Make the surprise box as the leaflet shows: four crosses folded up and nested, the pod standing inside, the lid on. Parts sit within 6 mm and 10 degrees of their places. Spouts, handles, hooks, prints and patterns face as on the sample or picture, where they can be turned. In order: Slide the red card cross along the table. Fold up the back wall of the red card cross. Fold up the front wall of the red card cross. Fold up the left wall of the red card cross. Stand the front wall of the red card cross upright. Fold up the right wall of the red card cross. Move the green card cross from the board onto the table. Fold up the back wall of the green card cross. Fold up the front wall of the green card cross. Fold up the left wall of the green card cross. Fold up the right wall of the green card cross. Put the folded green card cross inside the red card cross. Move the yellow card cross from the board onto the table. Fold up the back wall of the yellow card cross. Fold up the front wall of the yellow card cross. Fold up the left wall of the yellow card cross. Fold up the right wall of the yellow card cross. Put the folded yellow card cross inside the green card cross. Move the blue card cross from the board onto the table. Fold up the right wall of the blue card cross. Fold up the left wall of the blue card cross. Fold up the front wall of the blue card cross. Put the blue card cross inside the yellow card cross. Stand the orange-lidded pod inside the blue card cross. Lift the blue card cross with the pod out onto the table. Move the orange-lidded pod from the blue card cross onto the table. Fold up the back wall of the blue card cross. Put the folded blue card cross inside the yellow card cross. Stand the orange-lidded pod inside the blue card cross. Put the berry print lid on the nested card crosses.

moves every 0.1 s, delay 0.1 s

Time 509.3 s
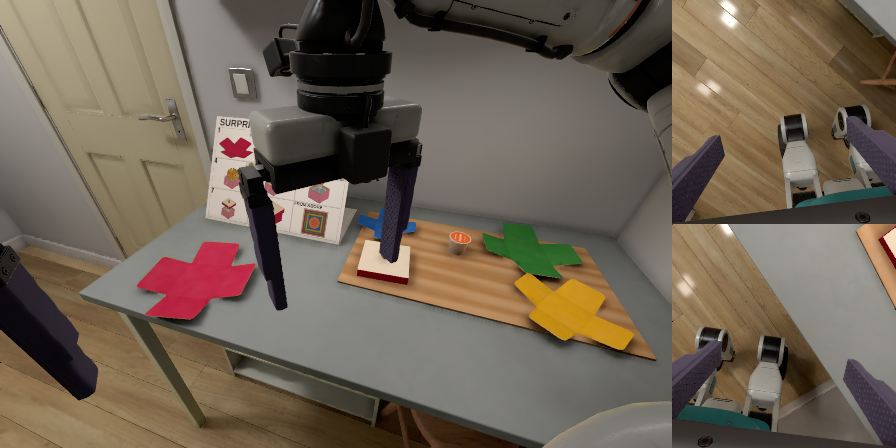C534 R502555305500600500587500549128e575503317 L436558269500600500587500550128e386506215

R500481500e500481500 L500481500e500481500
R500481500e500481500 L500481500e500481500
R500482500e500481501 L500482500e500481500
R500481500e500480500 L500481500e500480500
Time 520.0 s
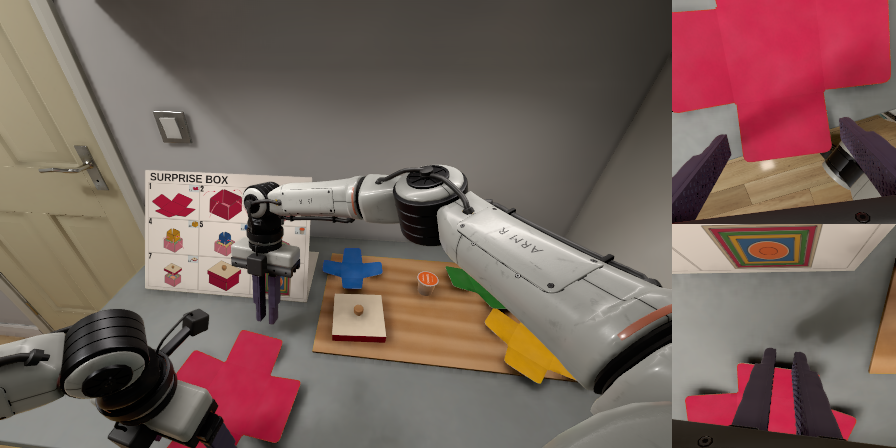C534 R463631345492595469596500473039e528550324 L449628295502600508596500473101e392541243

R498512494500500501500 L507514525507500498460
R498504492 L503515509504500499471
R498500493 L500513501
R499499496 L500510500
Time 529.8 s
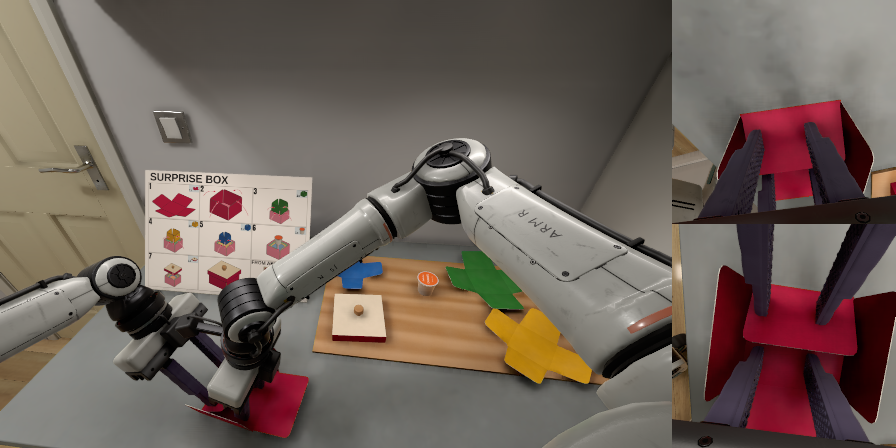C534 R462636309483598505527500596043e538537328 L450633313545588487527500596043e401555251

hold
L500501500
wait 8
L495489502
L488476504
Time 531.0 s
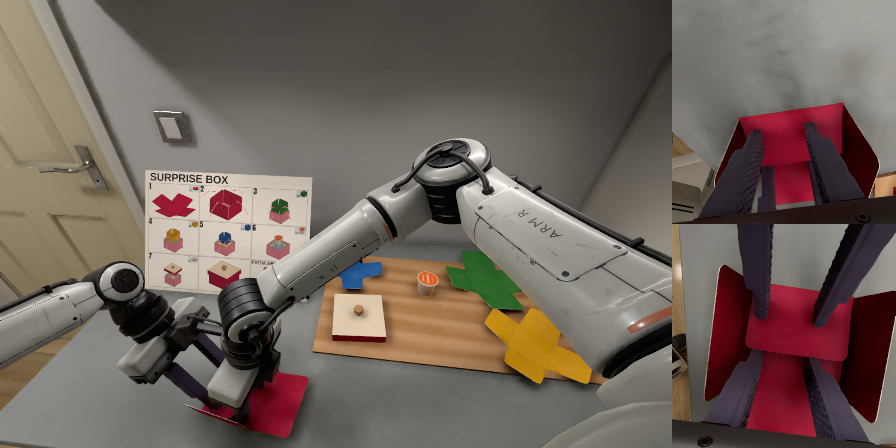C534 R462636309483598505527500596043e537537328 L450634313545588487527500596043e401555251

L479464506501500503500e493477498
R500499500 L473461507502500506500e493471499
R500490500 L478471506502500508500e496474499
R503480499 L489485502502500510500e498481500
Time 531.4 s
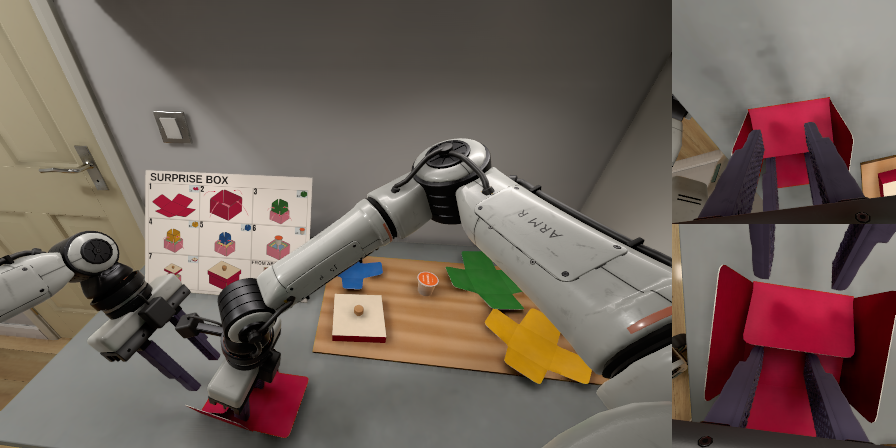C534 R462636309483598505527500596043e538536328 L441619316540591489527500596043e398544250

R516478496501500503500e522483503 L504493499504500515500
R532482491502500506500e539483505 L515498496505500520500
R543489489502500508500 L522503495506500521500
R546499488502500508500 L523511494505500519500
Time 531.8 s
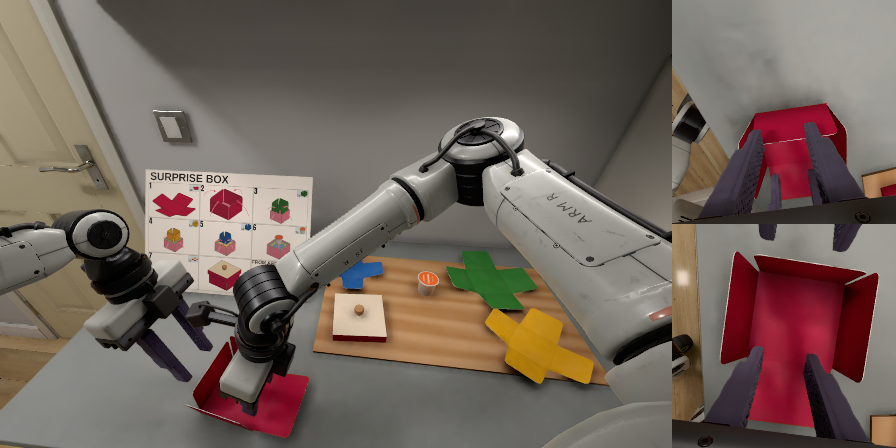C534 R472627307477597507527500596043e553530329 L444617315516599496527500596043e401535252

R539509489502500507500 L513521497503500511500
R528517491501500505500 L502529499
R513519495500500503500 L495533501500500500500
R500517500 L495530501
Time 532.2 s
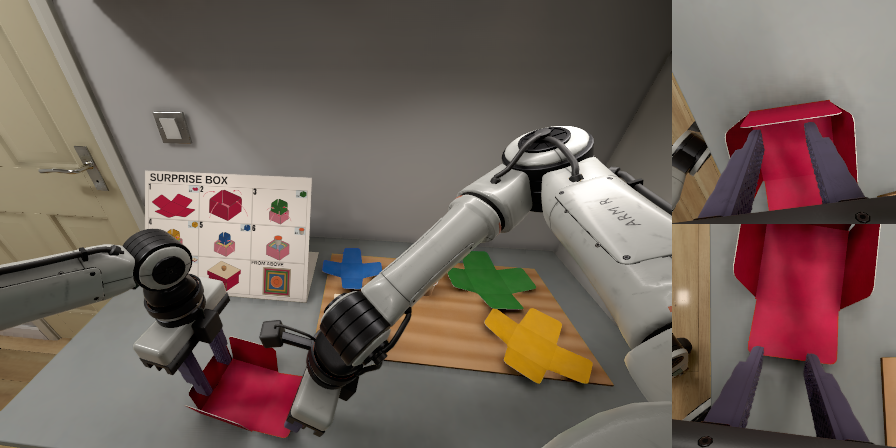C534 R486631303468594509528500596043e567535329 L448625313502600500527500596043e404536255

R493510502 L497522501
R490503502 L497514501
R493500502 L497510500
R496498502 L497508500
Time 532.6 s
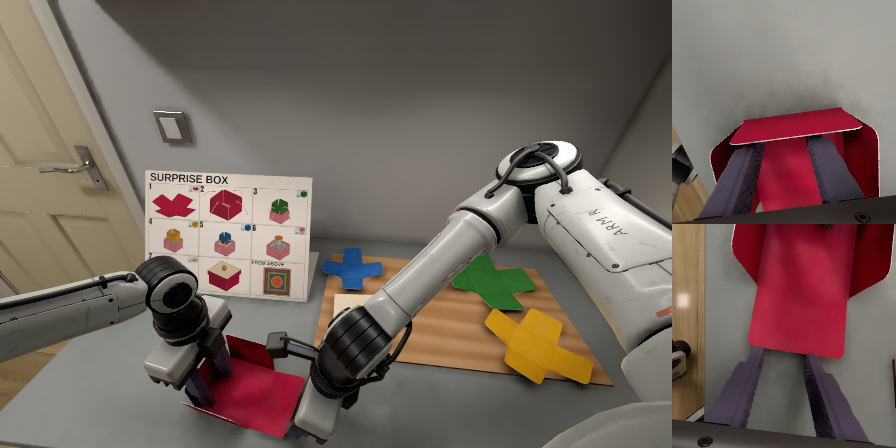C534 R485635303467594509528501596043e566538329 L447635314502600500527500596043e405542256

R494489502502499504500 L498505501
R490481503503500508500
R481481506503500512500
R472484508503500514500
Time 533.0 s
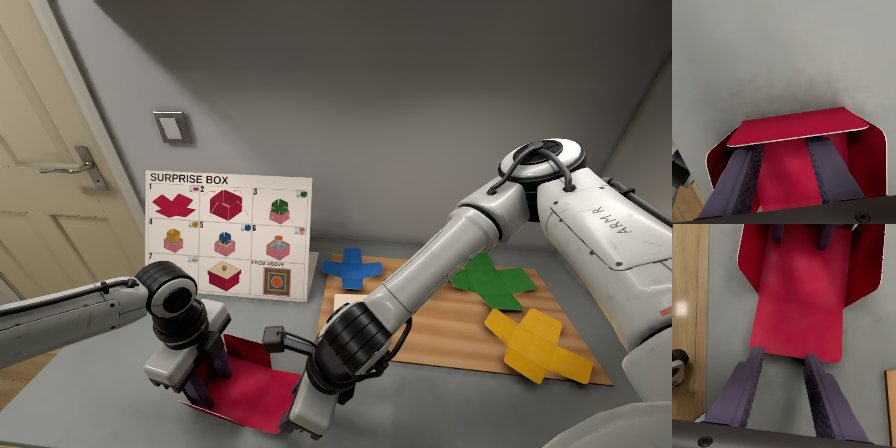C534 R480630304459591512527500596043e568538329 L446637314502600500527500596043e405543256

R469488508503500513500
R471494509503500511500
R472501508502500506500
R473507508501500502500e477504503
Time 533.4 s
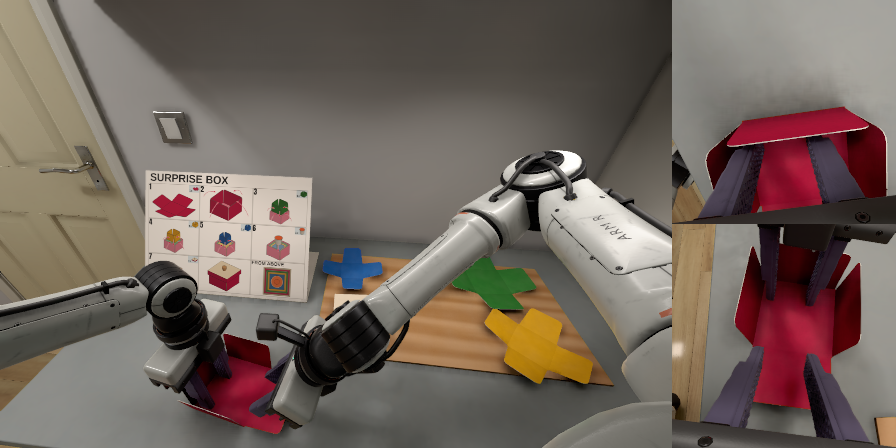C534 R468626308444581516527500596043e565542330 L446637314502600500527500596043e405543256

R477513506
R483516504
R489515503
R495513502
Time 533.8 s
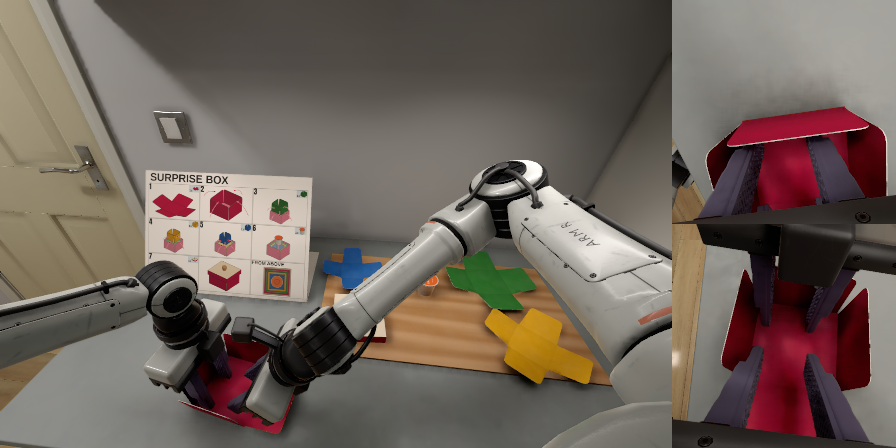C534 R459631310444581516527500596043e558545330 L446637314502600500527500596043e405543256

R498508501
hold
R500500500
hold
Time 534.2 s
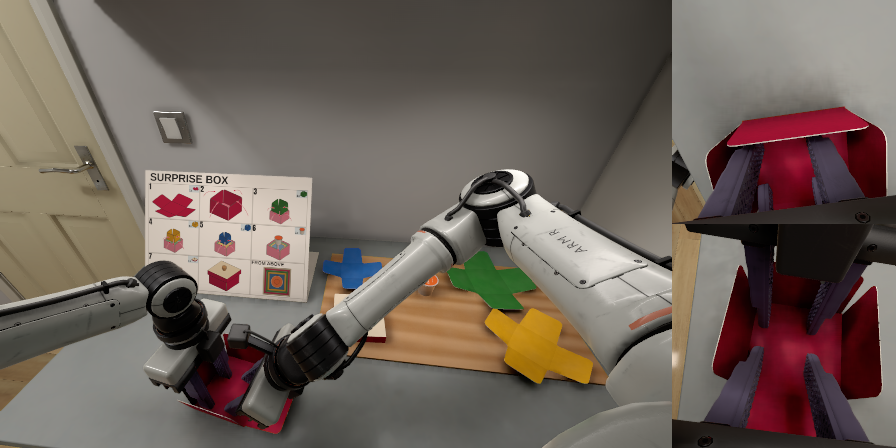C534 R457634311443581516527500596043e557548330 L446637314502600500527500596043e405543256

hold
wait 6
R505490499
R511478497
R520467495499500497500
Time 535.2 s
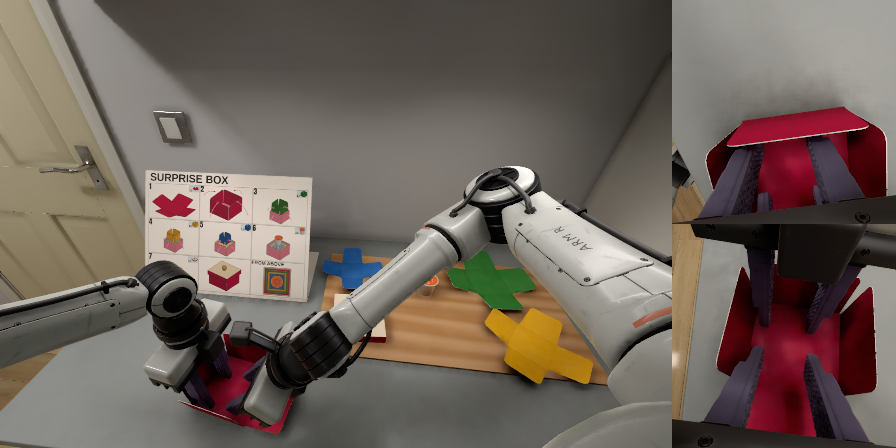C534 R460629310443581516527500596043e560544330 L446637314502600500527500596043e405543256

R526462494498500495500 L500501498499500500477
R524471495498501496500 L497499493497500503500
R521484500497504498540 L494496487494500505500
R529494513491514498540e533492494 L493495485493500506500
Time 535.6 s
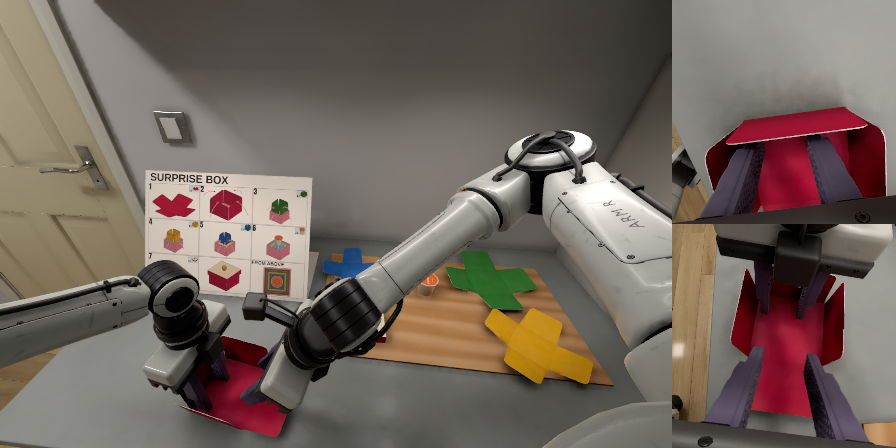C534 R470617308448584515530502595043e569534329 L444636311498600495527505596021e406542256

R540498525484524498540e545495488 L493497486493500506500
R547501531481530498540e550500483 L492499492496500504500
R549503533481532498540e548501480 L488500498
R548503534482533497527e544504479 L480500501
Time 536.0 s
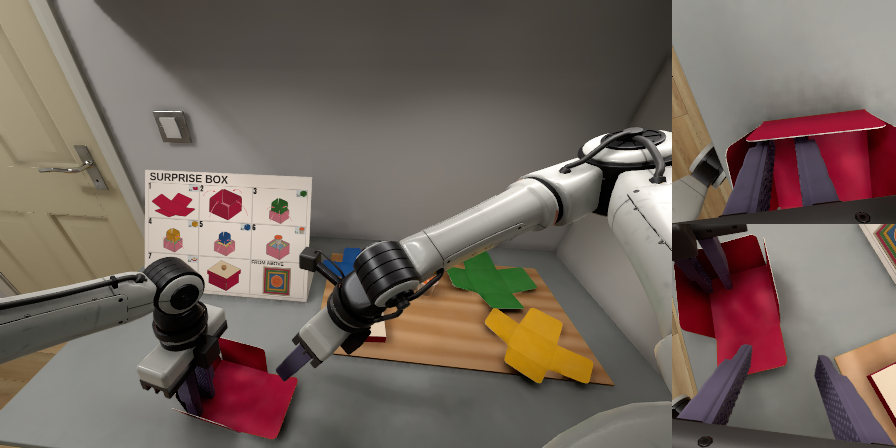C534 R487616319455588513562521576077e585532324 L441635308492599489526513596020e407541257

R548503534483534496500e535505480 L472500502
R549504535484534496500e531505480 L462500503
R549504534485534496500e524504482 L455500504
R548503534486535496500e520504484 L452501504
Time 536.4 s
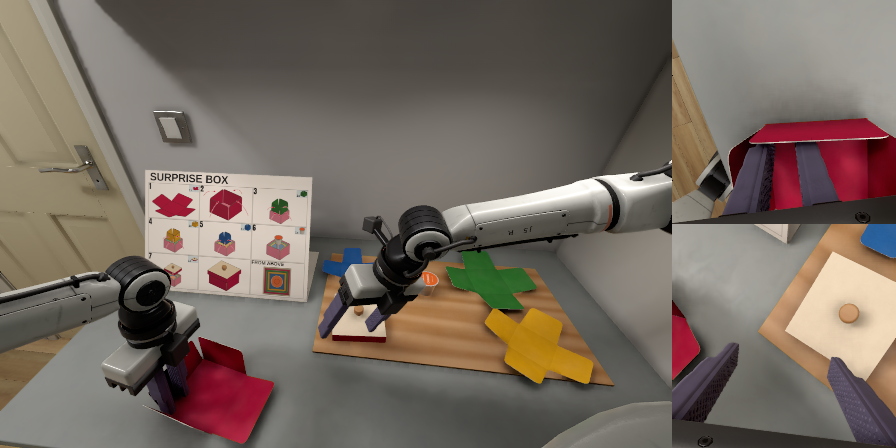C534 R512618336466594509593532520093e605535312 L424635309492599489526513596020e400541252

R548503534487536496500e515503487 L450500504
R549503534488536495500 L450500504
R549503534489536495500 L451501504
R548504535490536495500 L451501504
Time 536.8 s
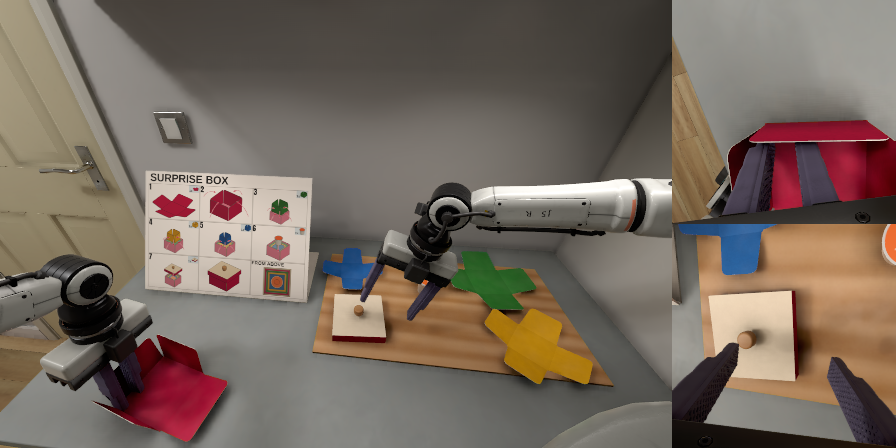C534 R534620351476597507589524462093e611537307 L402636311492599489527513596020e396544248

R548504535491536494500 L453500505
R549503534492536494500 L460500504
R549503534493537494500 L469500503e504502505
R549503534494537493500e491496508 L479500502
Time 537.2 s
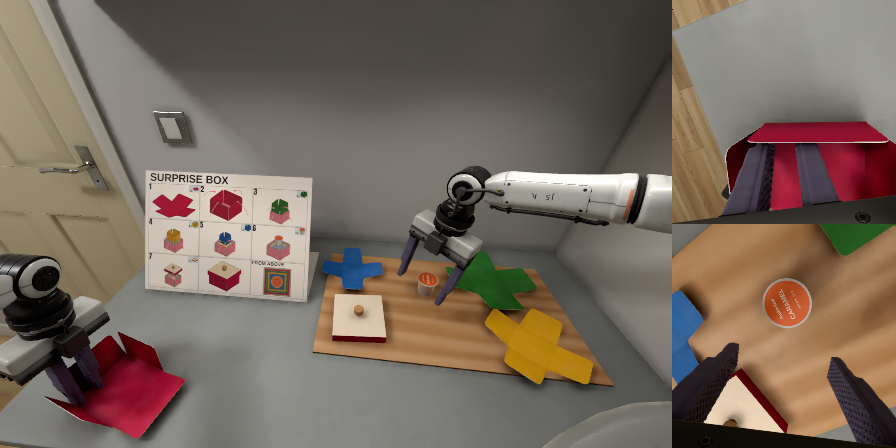C534 R556621366487599503555510417093e611537307 L384635313492599489526513596020e397546249

R547503534495536493500e487494512 L488499502
R543502531497533494500 L499495503
R537503526498528494500 L506488504
R526502519499519495500 L507472503
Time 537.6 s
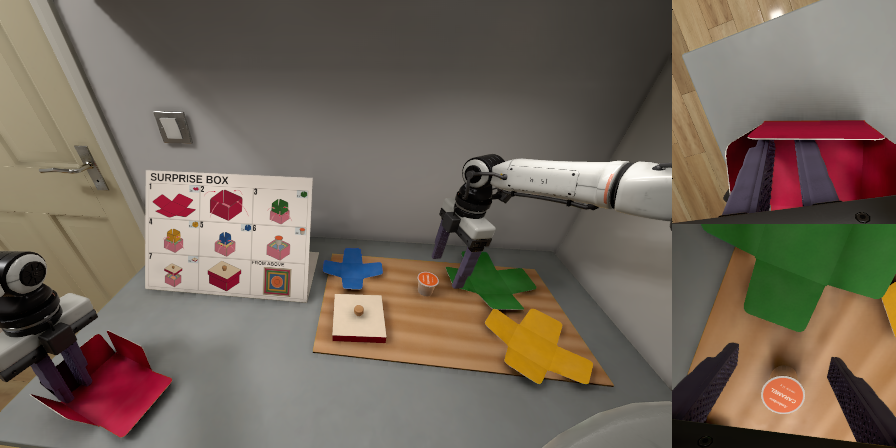C534 R575622380497600500508500400093e605536312 L383633314492599489527513596020e398545249

R515501511500511497500 L505460501500502500500
R507500505500505498500 L510462497502513497500
L518471493504525494500
R500500500501500500500 L520481491504529493500
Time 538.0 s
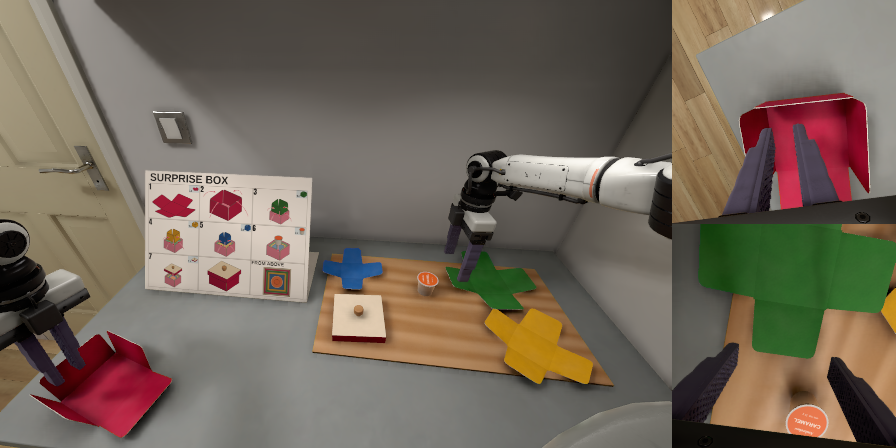C534 R579622383500600499497499400093e603536314 L386619313493599493540510591020e394538246

L518488492504527494500e486491480
R500500500500500500500 L513493495504519496500
L508496497502511497500
L504499499500506498500
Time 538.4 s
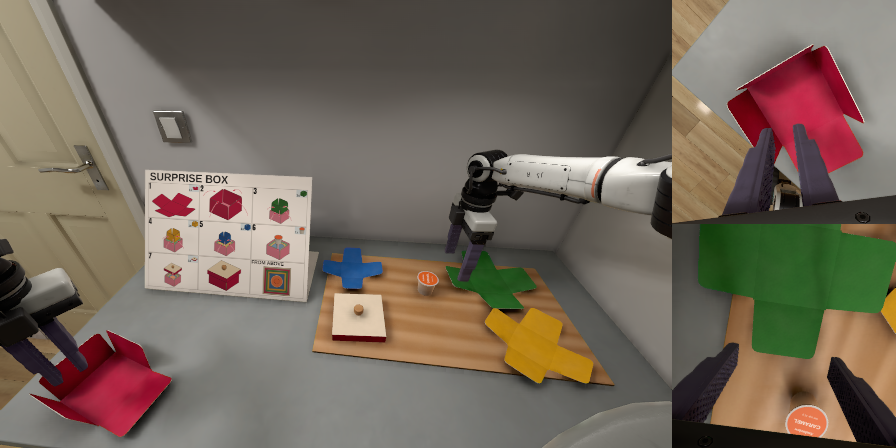C534 R579622383500600500497500400093e603536314 L394613310499600500570500571020e387533236

hold
hold
hold
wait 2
R500492500
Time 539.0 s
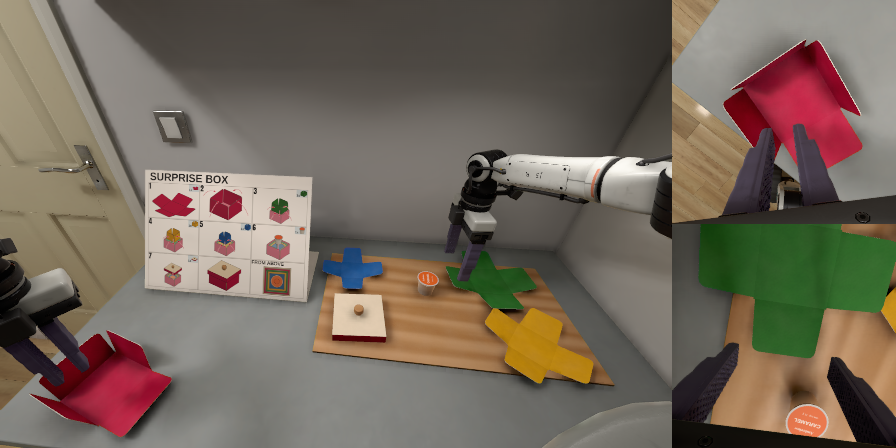C534 R579622383500600500497500400093e603536314 L394613310500600500572500570020e387533236

R496484499500498500460
R477485492501488502460
R458491484502478504460e505494495
R448496481504472505466e503494497
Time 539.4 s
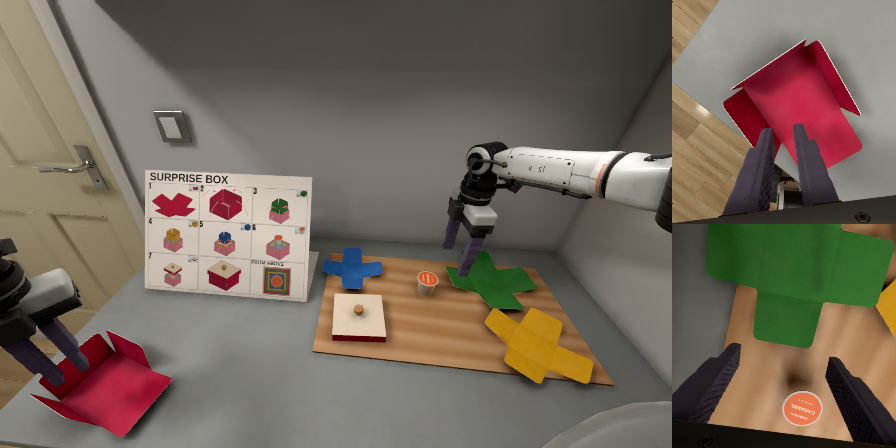C534 R572617380498600501510501400068e605534312 L394613310500600500572500570020e387533236

R445500480504470506500
R444502479504470505500
R443502479505470505500
R442502479506470505500
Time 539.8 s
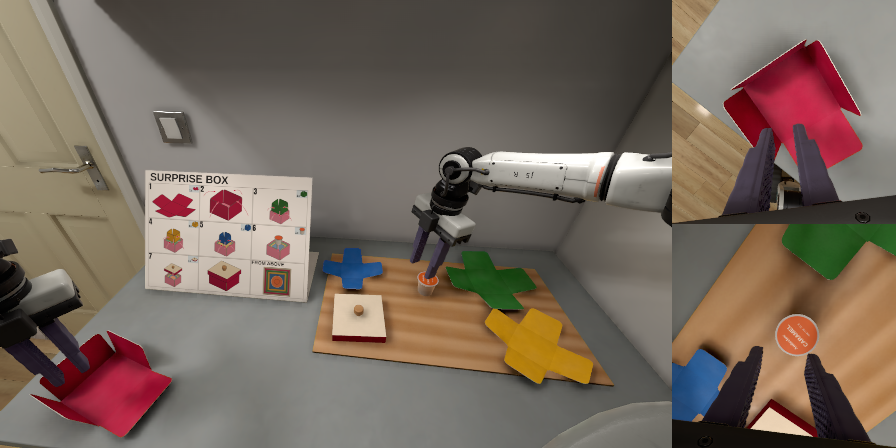C534 R547617371489599505552510415044e603534314 L394613310500600500572500570020e387533236

R443501479506470505500
R443501479507471505500e485497510
R443502479508471504500e480494512
R444501479509471504500
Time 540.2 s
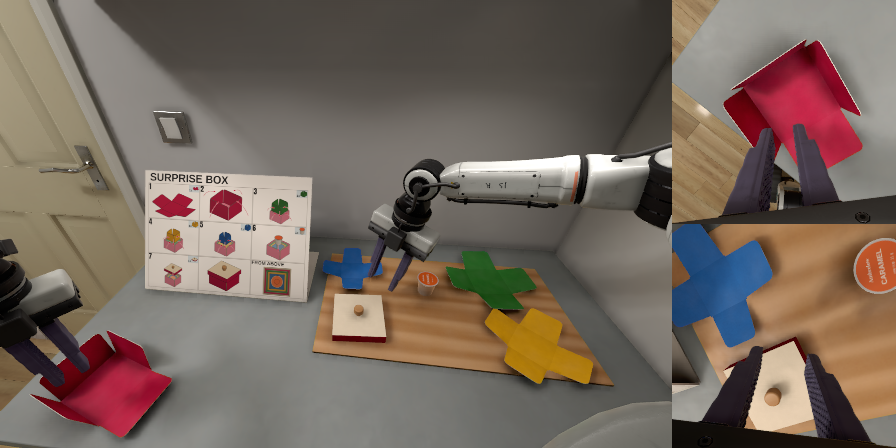C534 R525617363481598508580520444044e598533317 L394613310500600500572500570020e387533236

R443501479509471504500
R443501479510471503500
R444502479511471503500
R444501479512472503500e466497512
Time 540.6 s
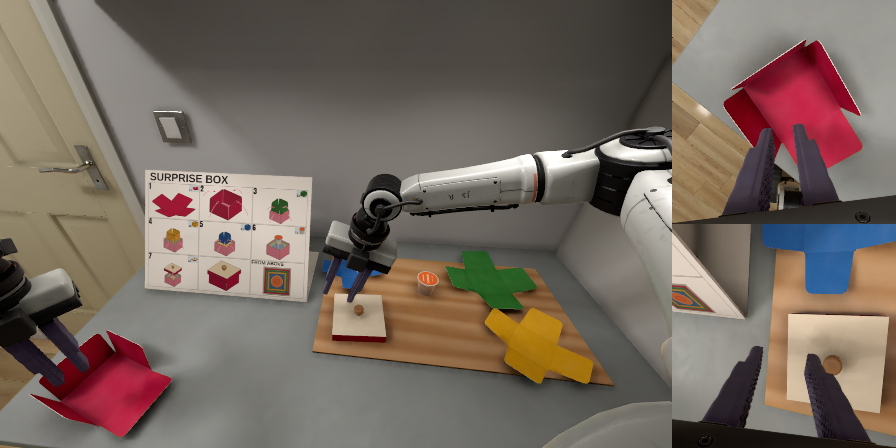C534 R499618354472595511595529489044e586532323 L394613310500600500572500570020e387533236

R443501479512472503500e461496511 L500500499501501500524
R443501480513472502500 L498501497502505499500
R444501480513473502500 L496501494504511499500
R443501479514473502500 L495501491506519499500
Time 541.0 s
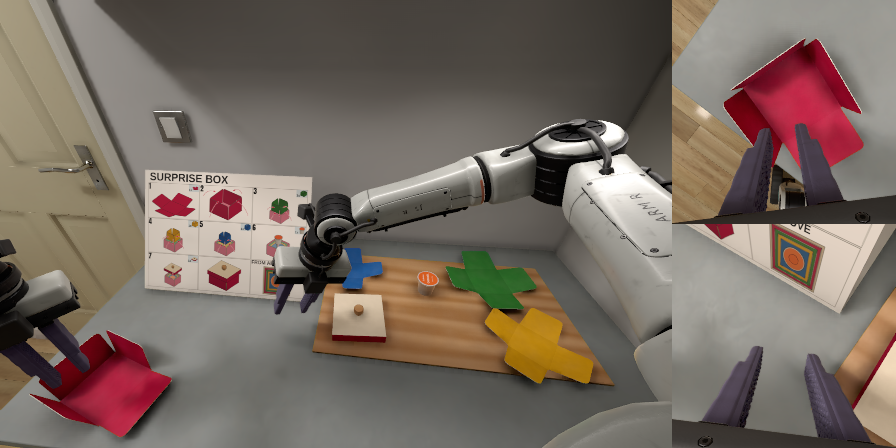C534 R474618345463592515589530536044e569531328 L393613309500600501574499567035e386533235

R444501479515473502500 L493501488507524499500
R444501479516474501500e451499498 L492501487508526499500
R443501479516475501500 L492501488509527500500
R444502479516475501500 L492501488509527501500e489502469
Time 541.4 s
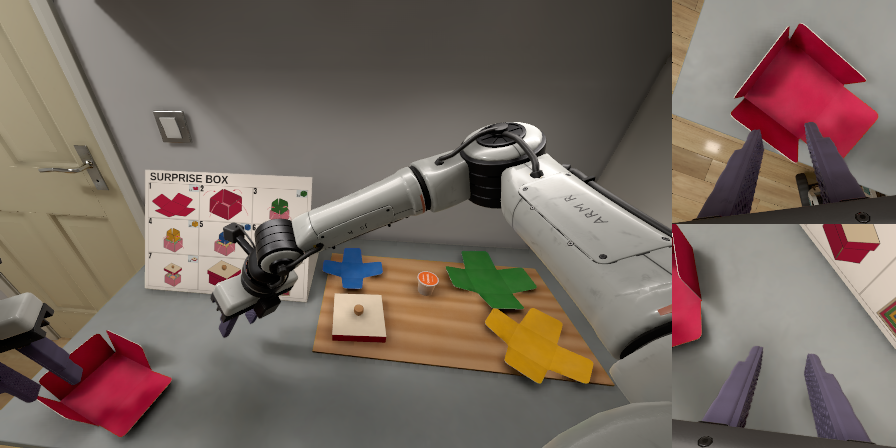C534 R449619335455587518565518574044e548532329 L391614305504599511592492538044e379535223

R445506479515478501500 L492502487509526501500
R448515481510486501500 L492501487509526502500
R451524486504494500500 L492502487509526503500
R454523499 L493506488510525504500
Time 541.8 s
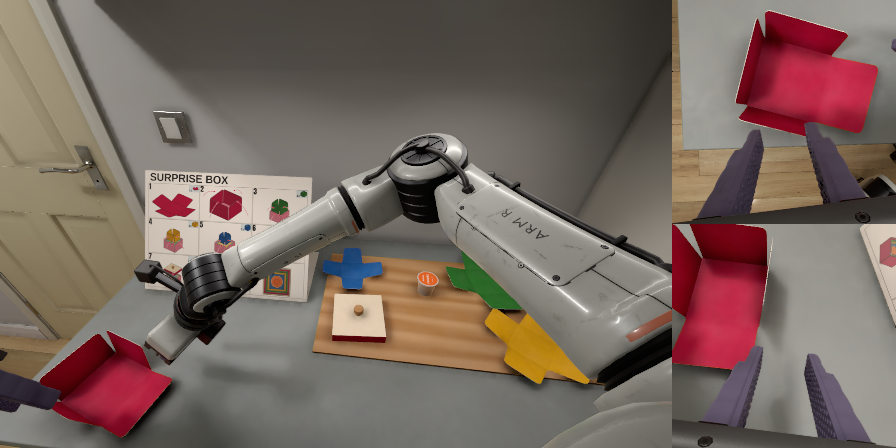C534 R421624325448583520537500593044e521539322 L387615298509597524599493492044e374538206

R456518511 L493510490510523504500
R464514515500501501500 L497518496506515503500
R473512513 L500523502502507501500
R482508511 L501519504e500503506
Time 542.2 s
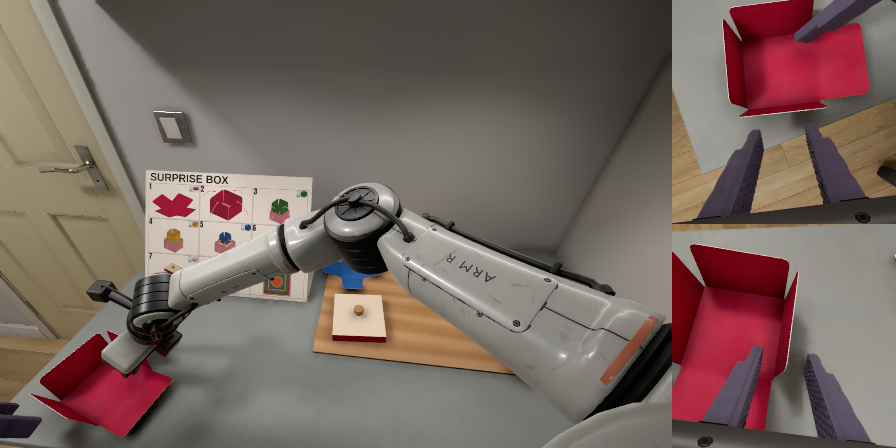C534 R403632328448583520536500593044e507549312 L385621295513594532593500464044e374542201

R490506507 L501512502
R496506503 L501505501
R499506502 L501502501
R500505501 L502500506
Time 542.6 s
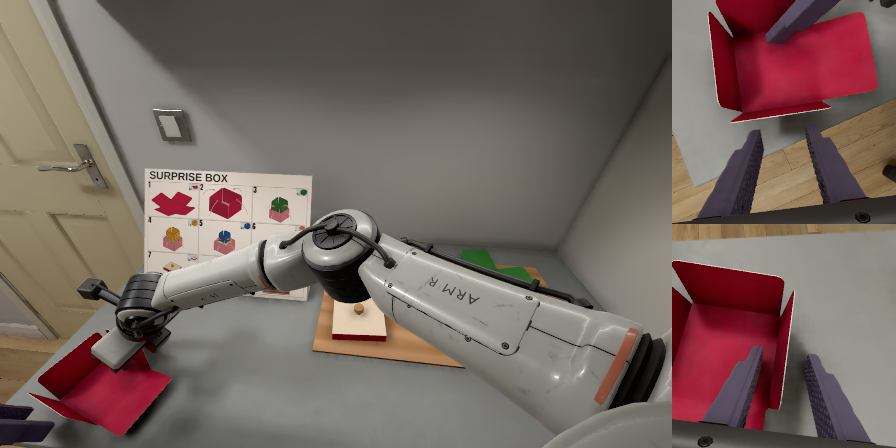C534 R399634330448583520537500593044e504552309 L385624296513594532593500463044e374541202

L504500511502500500500
L505501514508500498500
L506501516512500495500
L507503519509500496500
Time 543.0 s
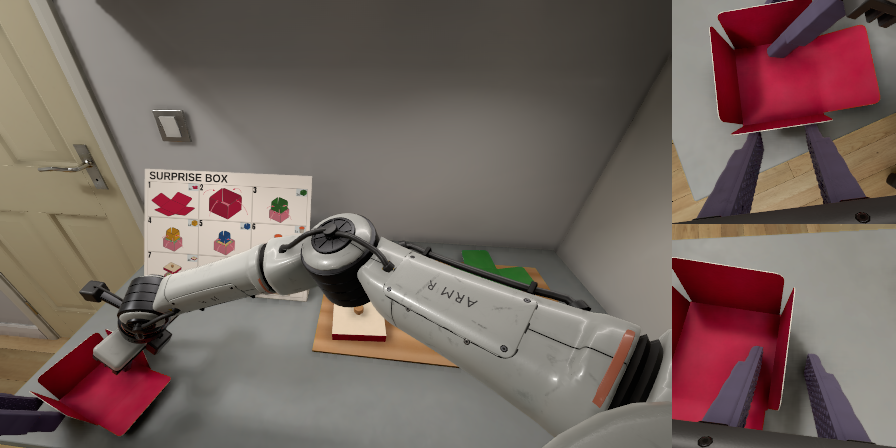C534 R399634330448583520537500593044e504552309 L387625301515591539593500463044e374544202

L509508523
L509514523
L507518519
L504518511
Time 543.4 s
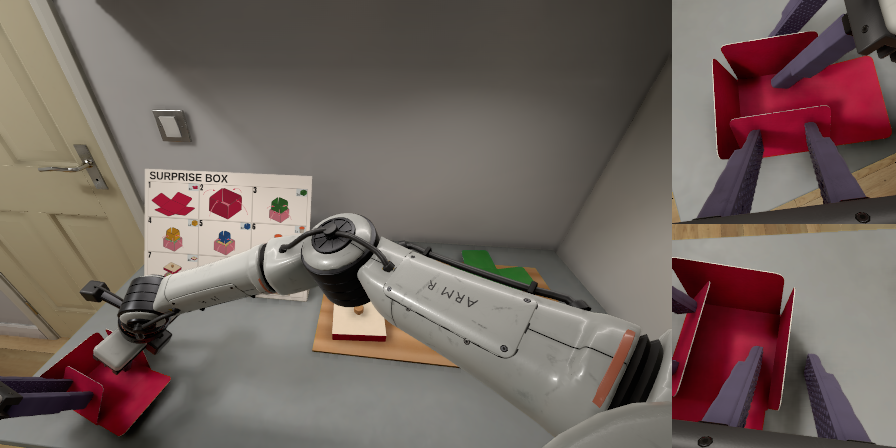C534 R399634330448583520537500593044e504552309 L391629311518588543593500463044e375547210

L502515505
L500508502
L500503500
hold
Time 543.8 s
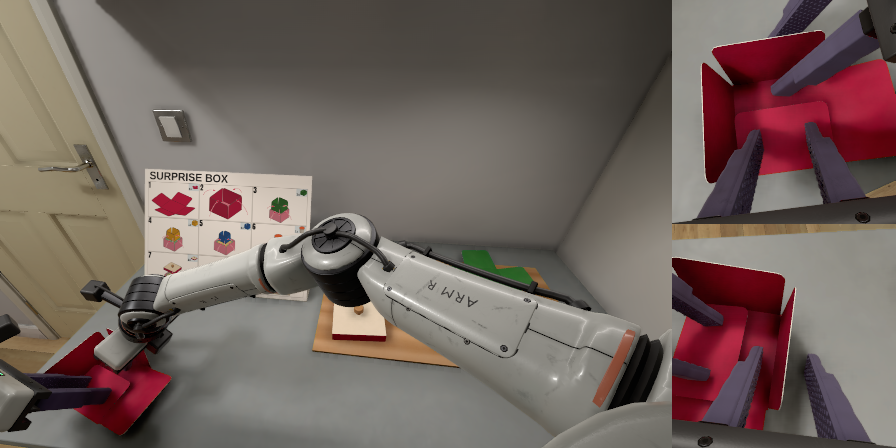C534 R399634331448583521537500593044e504552309 L391634313517588544593500463044e376549213

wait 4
L497491494
L495478488e496487486
L492464480498500501500e494479478
R502500499 L490460475495498501500e495477478
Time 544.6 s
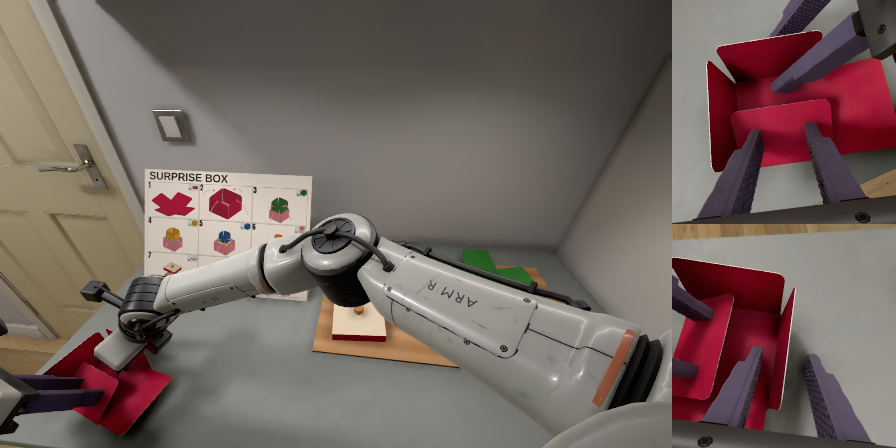C534 R399636331448583520537500593044e504553309 L390628309517589543593500463044e375545207

R508494498 L493471482492491498500
R515487495 L497484495490481495500
R528485490 L500494505486470492500
R538485485 L500496513483460490500
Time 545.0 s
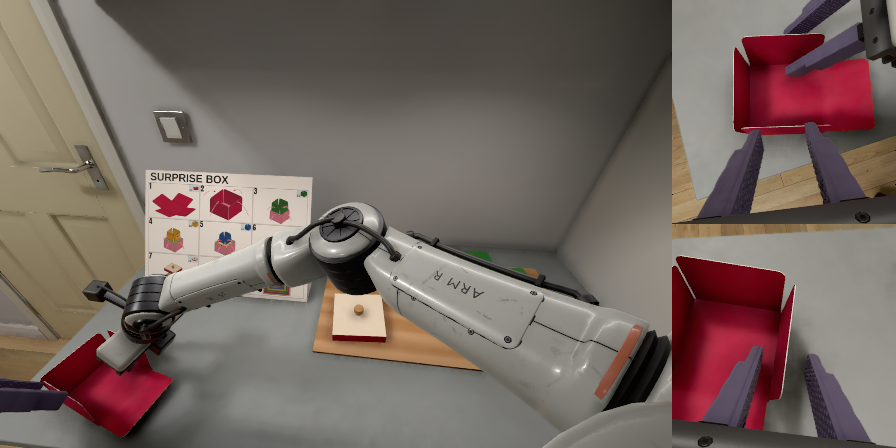C534 R404631329448583521537500593044e511546315 L387617304513593535598492484044e375539208

R542488480499500498500 L501499517482456491500
R539492475498500495500 L500500519483455494500e517492547
R530496465496500491500 L500501519484454496500e521492546
R521502459494500487500 L500502519485454498500e526495548
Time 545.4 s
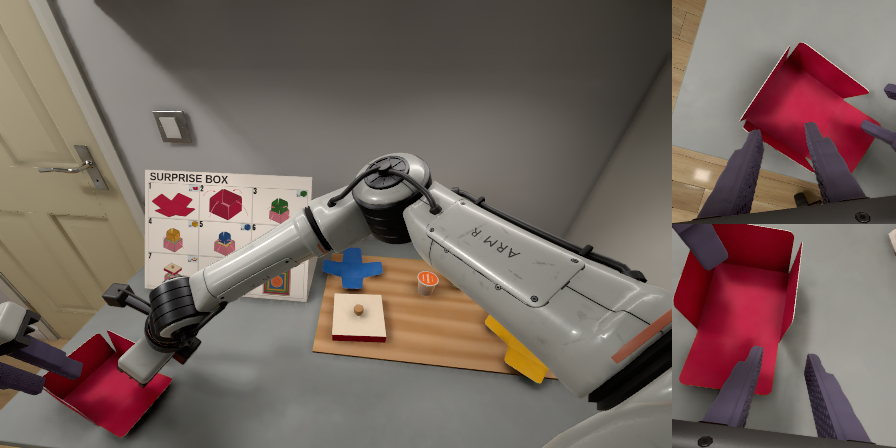C534 R421627319452585520537500593044e519536321 L387616311507598516585485551044e382536229

R513510461494500486500 L499509518487456501500e528503545
R508517470496500488500 L498519516489462502500e530511541
R502519484 L496533511494477502500
R497517496499500498500 L494541505
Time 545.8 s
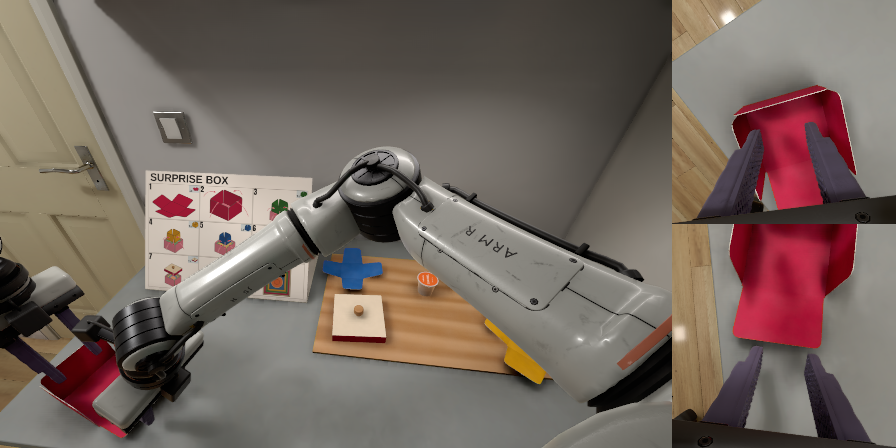C534 R426632304468594513537500593044e512538317 L387623319502600500539500592044e395541247

R490509503 L493534502
R486502505 L495522502
R490500503 L496514501
R495498501 L497509501
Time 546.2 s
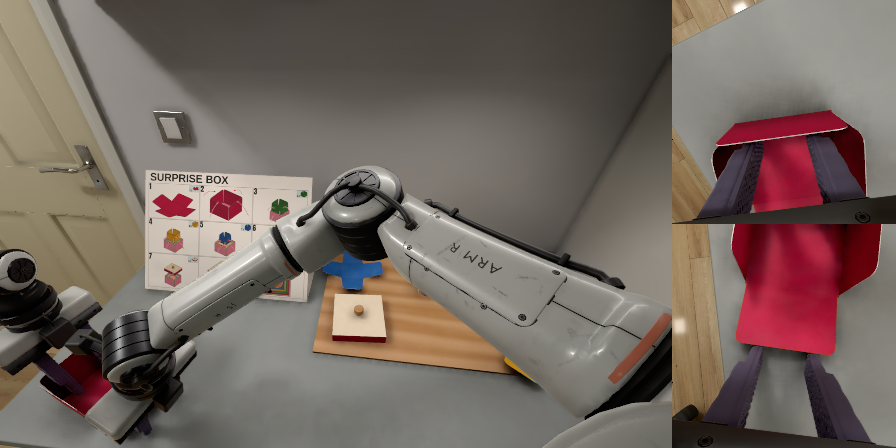C534 R422636305468594513537500593044e509541314 L385636320502600499537500593044e397549249

R494489503501499504500 L498505501500500500500
R489481505503500508500
R480481508505500511500
R472484511505500513500
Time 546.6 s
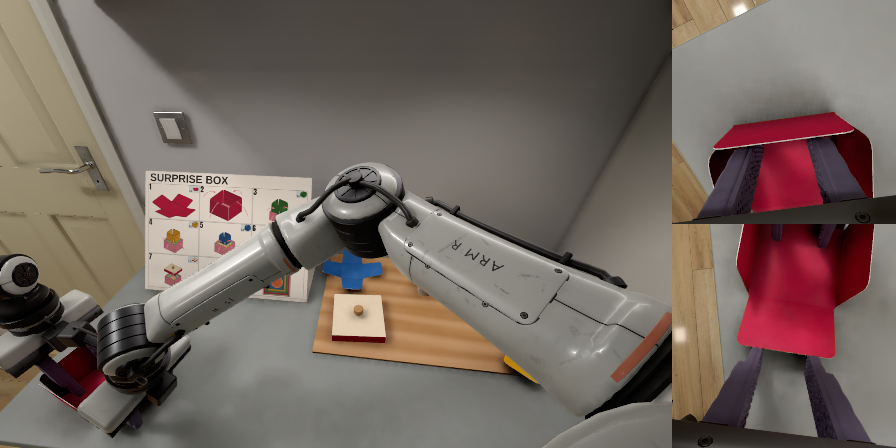C534 R418630306461591516537500593044e510538315 L384637320501600500537500593044e398549250

R471489512505500513500
R472495512504500511500
R472502511502500506500
R473508510
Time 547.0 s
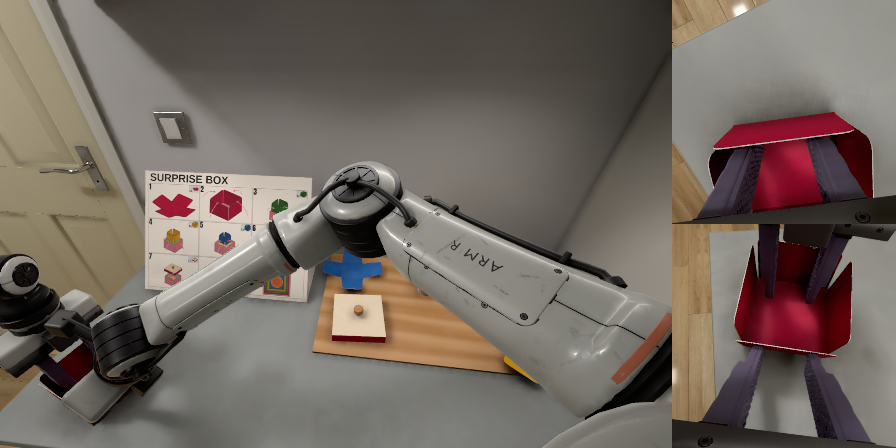C534 R406626312446581521537500593044e507541313 L384637320501600500537500593044e398549250

R478513508
R483516507
R490516505
R495514503
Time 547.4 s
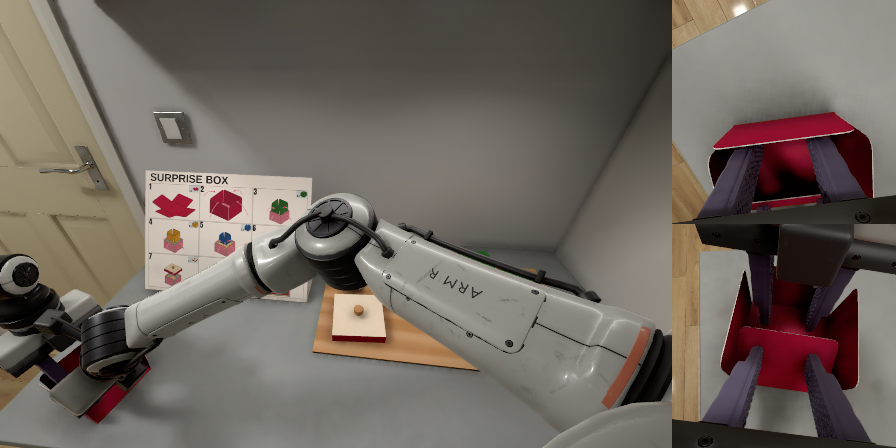C534 R397632315446581521537500593044e502548308 L384637320501600500537500593044e398549250

R498508501
hold
hold
hold
hold
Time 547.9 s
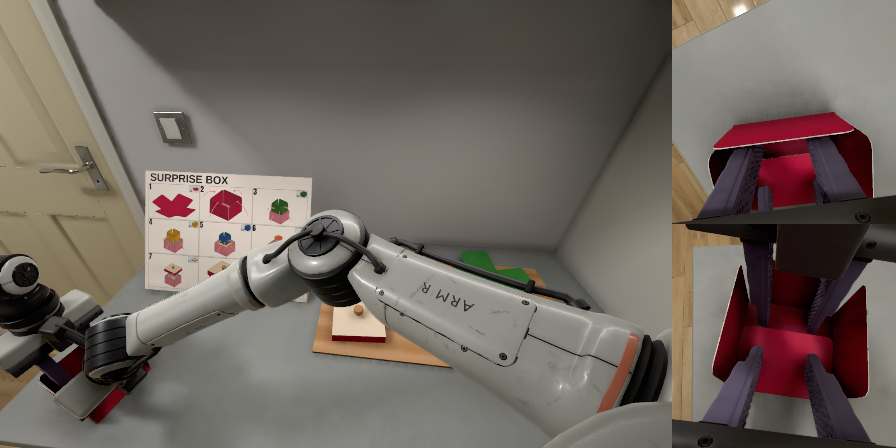C534 R396634315445581522537500593044e501550307 L384637320501600500537500593044e398549250

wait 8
R499502500
hold
hold
R504492499
R510480496
R518467493499500498500
R525461490498500495500 L501503499
